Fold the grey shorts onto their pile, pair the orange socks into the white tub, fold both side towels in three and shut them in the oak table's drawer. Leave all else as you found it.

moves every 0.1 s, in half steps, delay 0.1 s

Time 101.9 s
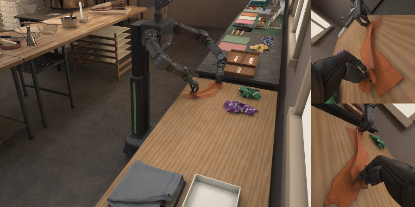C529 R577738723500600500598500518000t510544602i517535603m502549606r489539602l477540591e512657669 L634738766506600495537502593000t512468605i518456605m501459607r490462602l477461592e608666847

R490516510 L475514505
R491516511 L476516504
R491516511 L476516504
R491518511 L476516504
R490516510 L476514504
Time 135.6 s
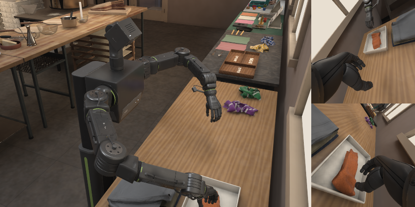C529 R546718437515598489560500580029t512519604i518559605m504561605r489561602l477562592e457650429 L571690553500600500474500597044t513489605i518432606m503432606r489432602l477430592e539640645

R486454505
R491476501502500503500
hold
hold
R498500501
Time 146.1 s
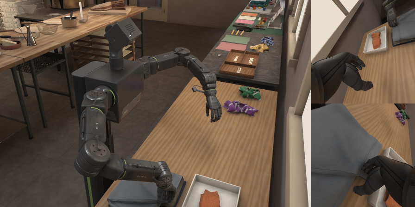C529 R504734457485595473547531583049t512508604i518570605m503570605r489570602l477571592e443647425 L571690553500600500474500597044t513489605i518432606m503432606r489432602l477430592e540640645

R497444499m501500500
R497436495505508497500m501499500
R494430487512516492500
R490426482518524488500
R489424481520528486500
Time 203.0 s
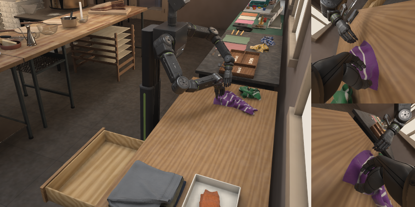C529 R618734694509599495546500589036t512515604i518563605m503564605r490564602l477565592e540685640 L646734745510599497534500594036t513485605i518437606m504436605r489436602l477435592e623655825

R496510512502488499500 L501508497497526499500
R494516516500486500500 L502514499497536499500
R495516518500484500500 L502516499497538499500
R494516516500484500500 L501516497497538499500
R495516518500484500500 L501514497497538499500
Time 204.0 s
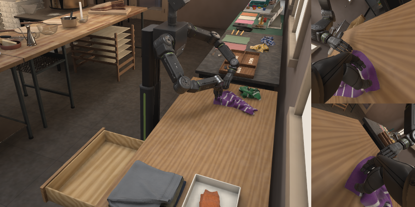C529 R617740700510599497527500596036t512515604i518563605m503564605r490564602l477565592e544687644 L647740744506599489573503568036t513485605i518437606m504436605r489436602l477435592e626661815

L499504498500512500500
hold
hold
R497498499
R497500499
R497506499 L498506501
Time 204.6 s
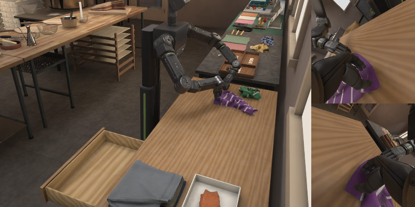C529 R617741702510599498523500597036t512515604i518563605m503564605r490564602l477565592e545687645 L647741743505599488580503560036t513485605i518437606m504436605r489436602l477435592e626662811

R497514499 L498514501
R497520499 L497520502
R497520499 L498518501502498499500
R497514499 L498512501
hold
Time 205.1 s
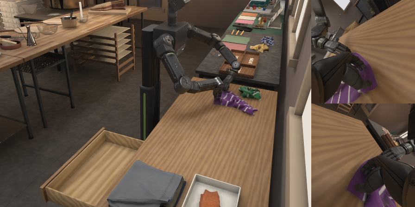C529 R617745702510599498523500597036t512515604i518563605m503564605r490564602l477565592e545688646 L647745744505599489580503560036t513485605i518437606m504436605r489436602l477435592e626664810

R497500499 L497500499500500500500
hold
hold
R497500499 L497500499
R499506498500498500500 L497508499
R499514498 L497514499
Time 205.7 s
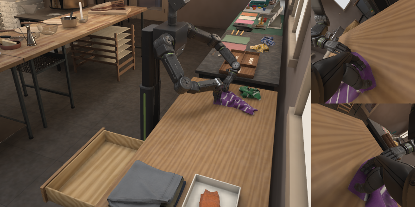C529 R617746702510599498523500597036t512515604i518563605m503564605r490564602l477565592e545688646 L647745744505599489580502560036t513485605i518437606m504436605r489436602l477435592e626665810

R500514500 L497514499
L499510498
hold
L499506498
L499504498t499499500
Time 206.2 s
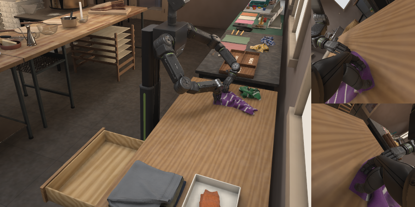C529 R617747702510599498522500598036t512515604i518563605m503564605r490564602l477565592e545689647 L647747744506599489580502560036t513485605i518437606m504436605r489436602l477435592e626666809

R497502499
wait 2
R498502501t500505500i500496500m500495500r500495500l500497500 L497502499t500494500i500506500m500505500r500505500l500505500
R499504503 L496502498
Ri500496500m500495500r500495500l500497500 Li500506500m500505500r500505500l500505500
R499502503t500504500i500496500m500495500r500495500l500496500 L493502497t500495500i500507500m500505500r500505500l500505500
Ri500496500m500495500r500495500 L493504497t500495500i500507500m500505500r500505500l500505500
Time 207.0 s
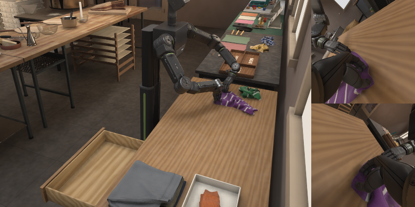C529 R617747702510599498522499598028t513519604i517560605m503559605r490559602l477562592e545689647 L647747743505599489580502560027t512481605i518441606m504441605r489441602l477440592e626666809

R499504503t500503500i500496500m500495500r500495500l500496500 L493504497t500495500i500507500m500505500r500505500l500505500
R499504503t500503500i500496500m500495500r500495500l500496500 L496504498t501495500i500508499m500505500r500505500l500505500
R499504503t500504500i500496500m500495500r500495500l499495500 L496502498t501494500i500508499m500505500r500505500l500505500
R499504503i500496500m500495500r500495500l499495500 L496504498t500494500i500508499m500505500r500505500l500505500
R499504503t500504500i500495500m500495500r500495500l500494500 L493504497t500494500i500507500m500505500r500505500l500505500
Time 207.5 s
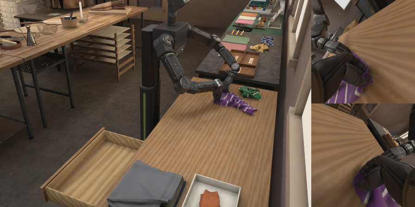C529 R617747703510599498522499598018t513523604i517556605m503551605r490551602l477556592e546689648 L646747743505599489580503560013t512475605i518449606m504449605r489449602l477447592e626666809

R499504503t500504500m500495500r500495500l500494500 Lt500494500i500507500m500505500r500505500l500505500
R499504503t500504500i500495500m500495500r500495500l500494500 L494502499t500494500i500508499m500506500r500505500l500505500
Rt500505500i500495500m500495500r500495500l500494500 Lt500493500i500508498m500506500r500505500l500505500
Rt500505500i500495500m500494500r500495500l500494500 L497504499t500495499i500504499m500506499r500505500l500505500
Rt500505500i500494500m500494500r500494500l500494500 Lt500493498i499504499m500503499r500506500l501505500
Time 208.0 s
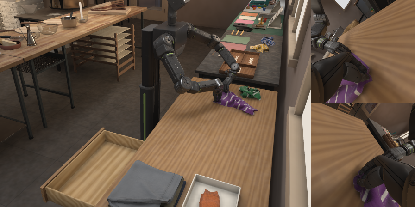C529 R618747704510599498522499598007t513528605i517551606m503544606r490544602l477547592e546689648 L645747742505599489580503560001t512470606i518456606m503456606r489456602l476455592e626666809

Rt500506500i501494500l500495499 Lt502480493i498510496m500506497
R498504497t500507500i501493500m500496499 Lt504469486i498517492m501509495
Rt500509499i500493498m500497498 Lt505462480i498521490m501511494l500501500
Rt502516494i499489496m501494496
Rt503528487i498483493m501491495 Lm500512493
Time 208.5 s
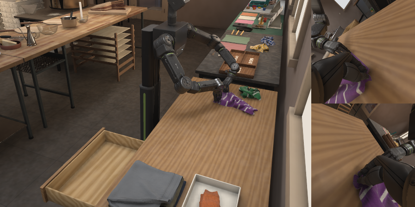C529 R618747704510599498522499598000t512531606i518546607m503541607r490538602l477540591e546689648 L645747742505599489580503560000t512467605i517456606m504456607r489462602l477460592e626666809

Rt505537479i498479490m502488493
Rt505536480
hold
hold
hold
R503488491500504500500 L494486499500490500500
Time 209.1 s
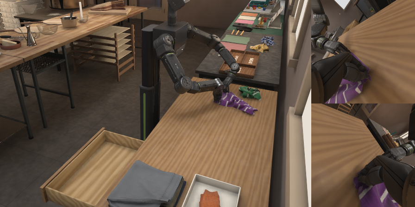C529 R618747704510599498522499598000t512535605i518544606m502540606r490538602l477540591e546689648 L645747742505599489580503560000t513467605i518456606m506455607r489462602l477460592e626666809

R508472483500508500500 L492470498503478501500
R510458479500510500500t505532482 L491454497503470501500
R510452479498510501500 L489448495503468501500
R511450480498510501500 L488448496503468501500
R511450480499510503500 L491448497504466502500
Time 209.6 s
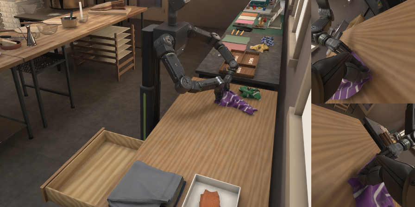C529 R620741701510599498527500596000t512536604i518545606m502540606r490538602l477540591e546687646 L644741741507599491570502571000t513466605i518456606m506455607r489462602l477460592e625662815

R511450480501510502500 L491450497506466501500
R511448478501510502500 L491448494503468501500
R511442473500510500500 L495442486502476499500e505464514
R510434469499508498500 L503432476501484497500
R507430464498506497500 L506426467501492497500
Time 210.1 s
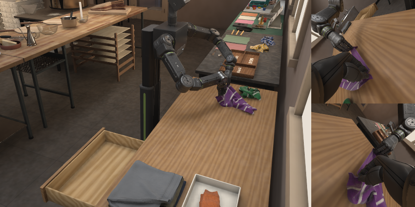C529 R622730697508600497534500594000t512537604i518545606m502540606r490538602l477540591e547683642 L643730740508600495551500586000t513466605i518456606m506455607r489462602l477460592e625655821

R507428464498506497500 L507424464498494497500
R506426462498506497500 L507424464498494497500
R507426464498506497500 L508424465498494497500
R507426464499506496500 L508424465499494496500
R507426464499506496500 L508424465499494496500
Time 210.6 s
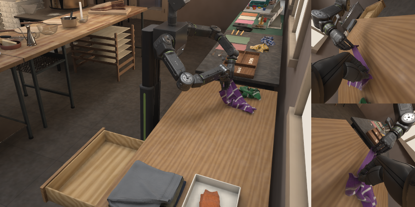C529 R625714689511599495539500592000t512537604i518545606m502539606r490538602l477540591e547677636 L645715732510599494546500589000t513466605i518456606m506455607r489462602l477460592e627649820

R508426463498506497500 L508424465499494496500e513466484
R507426461498504497500e506452474 L508424465498494497500e514466481
R507426464498504497500e507442471 L508424465498494497500
R507426464498506497500e503444473 L507424464498494497500
R507426464498506497500e504448478 L507424464499494496500
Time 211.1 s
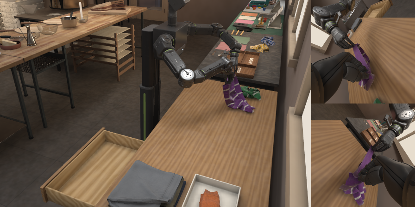C529 R627698681513599494542500591000t513537604i518545606m502539606r490538602l477540591e547668631 L647698725513599494542500591000t513466605i518456606m506455607r489462602l477460592e629642816

R507426464499506496500e501444477 L508424465498494494500
R508424465498504494500e504446481 L509424467498496494500
R510422469497504492500e505442482 L510422472497498492500
R510422472495504493500e504444485 L510420472497498492500
R511422473495504493500e506444488 L511420473497498492500
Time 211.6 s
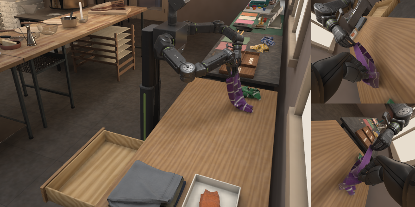C529 R629684674516598492545500589000t513537604i518546606m502539606r490538602l477540591e548656626 L649684718517598493539500592000t513466605i518456606m506455607r489462602l477460592e632635811

R510422472495502493500e505440489 L511422473497498492500
R510422472495502493500e504444492 L511422473497498492500
R510422472495502493500e503444493 L509422474497496492500
R511422473495502493500e505442497 L511420473496496491500
R511422473496502491500e502440496 L509422474
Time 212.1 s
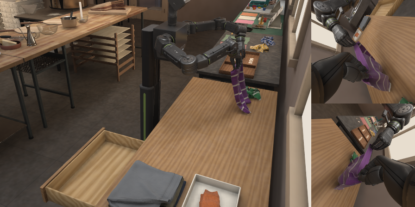C529 R632665667521597488547500588000t513537604i518546606m502539606r490538602l477540591e548643624 L652665711523597491538500593000t513466605i518456606m506455607r489462602l477460592e633628806

R509422474496502491500e499438498 L511422473497498492500e501480477
R510422472497504492500e501446502 L509422474497498492500e502468467
R510422472495504493500e503444505 L510422472496498491500e501462466
R510422472495502493500e505444507 L510420472496498491500
R509426474495502493500e503448508 L509426474497498492500
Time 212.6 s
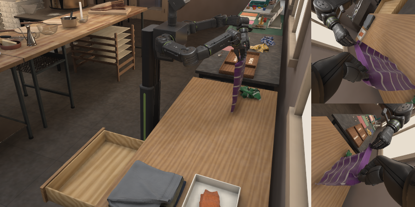C529 R635648661527595485549500587000t513537604i518546607m502539606r490538602l477540591e548631623 L655648704528595489536500593000t513466605i518456606m506455607r489462602l477460592e633621800

R505448482497502495500e502462506 L506448484498498494500
R502472492
L500492500
hold
hold
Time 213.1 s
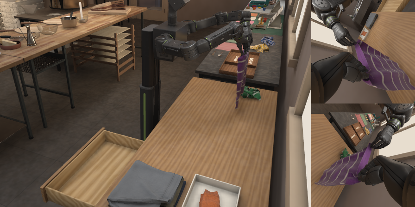C529 R637638657529594483550500587000t513537604i518546607m502539606r490538602l477540591e548623624 L657638700532594488535500594000t513466605i518456606m506455607r489462602l477460592e633616795

R497500502
hold
hold
hold
hold
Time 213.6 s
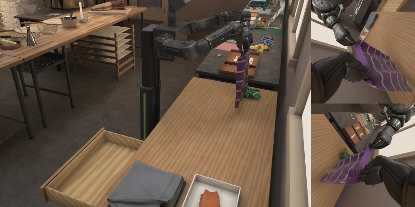C529 R637638657529594483550500587000t513537604i518546607m502539606r490538602l477540591e548623624 L657638700532594488535500594000t513466605i518456606m506455607r489462602l477460592e633616795

hold
hold
hold
hold
hold
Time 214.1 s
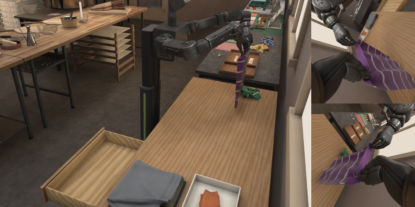C529 R637638657529594483550500587000t513537604i518546607m502539606r490538602l477540591e548623624 L657638700532594488535500594000t513466605i518456606m506455607r489462602l477460592e633616795

hold
hold
hold
hold
hold
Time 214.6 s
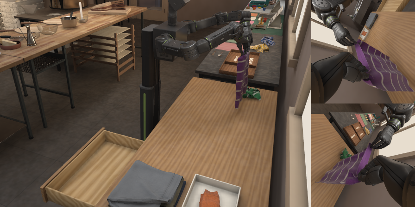C529 R637638657529594483550500587000t513537604i518546607m502539606r490538602l477540591e548623624 L657638700532594488535500594000t513466605i518456606m506455607r489462602l477460592e633616795

hold
hold
hold
hold
hold
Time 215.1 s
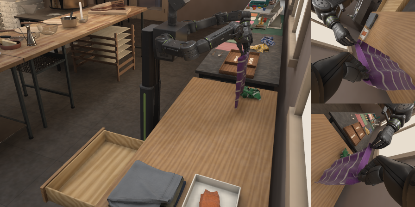C529 R637638657529594483550500587000t513537604i518546607m502539606r490538602l477540591e548623624 L657638700532594488535500594000t513466605i518456606m506455607r489462602l477460592e633616795

hold
hold
hold
hold
hold
